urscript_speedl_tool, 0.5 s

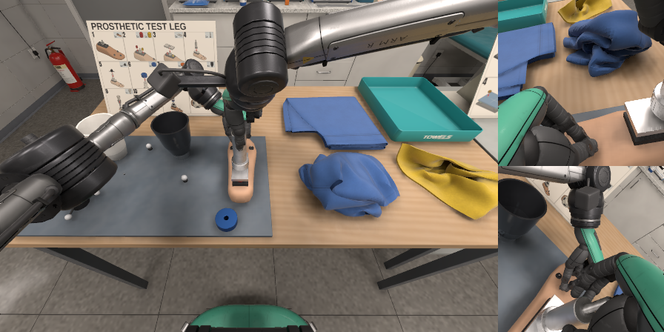R -22 278 307, 1 100 -1, -20 1 98, 31, tips 16 24 124, 24 69 125, 6 71 125, -10 42 56, -22 41 51. L -26 406 406, 9 88 -46, -98 0 -18, 0, tips 22 -44 124, 16 -53 126, 6 -44 67, -10 -41 60, -21 -40 55. Base. Head 0 42. Camera 1267, 0 77 64, 100 0 0

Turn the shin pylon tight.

speedl(in_tool([0.000, 0.000, -0.001, -0.01, 0.00, -1.15]), a=5) # right
rq_move(228) # right
set_thumb([-0.002, 0.010, 0.000]) # right
set_index([-0.001, -0.010, 0.000]) # right
set_middle([0.000, -0.014, 0.000]) # right
set_ring([0.000, -0.001, 0.017]) # right
set_little([0.001, -0.004, 0.016]) # right
speedl(in_tool([0.000, 0.000, 0.000, 0.00, 0.00, 0.00]), a=5) # left
rq_move(254) # left
set_thumb([0.001, -0.002, -0.002]) # left
set_index([0.000, 0.002, -0.002]) # left
set_middle([0.000, 0.000, -0.004]) # left
set_ring([0.000, 0.001, -0.003]) # left
set_little([0.000, -0.002, -0.002]) # left
set_base([0.000, 0.000, 0.000])
set_head([0.00, 0.00])
